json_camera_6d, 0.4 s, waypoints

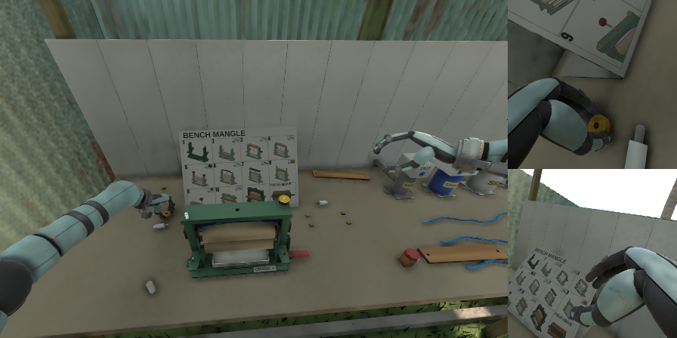R 297 -22 440, -72 45 53, -28 -89 37, 36, tips 12 15 105, 18 64 105, 3 64 105. L -326 168 728, 0 81 58, -44 52 -73, 20, tips 13 -23 104, 18 -54 105, 3 -55 105. Base. Camera 578, 1 -81 -58
{"right": {"position": [0.297, -0.022, 0.440], "rotation": [-0.636, -0.114, -0.763, -0.279, -0.888, 0.366], "gripper": 0.036, "thumb": [0.012, 0.015, 0.105], "index": [0.018, 0.064, 0.105], "middle": [0.003, 0.064, 0.105]}, "left": {"position": [-0.326, 0.168, 0.728], "rotation": [0.900, 0.256, -0.352, -0.435, 0.522, -0.734], "gripper": 0.020, "thumb": [0.013, -0.023, 0.104], "index": [0.018, -0.054, 0.105], "middle": [0.003, -0.055, 0.105]}, "base": [0.000, 0.000, 0.000]}

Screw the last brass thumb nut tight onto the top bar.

{"right": {"position": [0.297, -0.022, 0.440], "rotation": [-0.637, -0.114, -0.763, -0.280, -0.888, 0.366], "gripper": 0.036, "thumb": [0.012, 0.014, 0.104], "index": [0.018, 0.064, 0.105], "middle": [0.003, 0.064, 0.105]}, "left": {"position": [-0.273, 0.097, 0.616], "rotation": [0.783, 0.385, -0.488, -0.620, 0.436, -0.652], "gripper": 0.005, "thumb": [0.014, -0.036, 0.100], "index": [0.018, -0.046, 0.102], "middle": [0.003, -0.050, 0.103]}, "base": [0.000, 0.000, 0.000]}
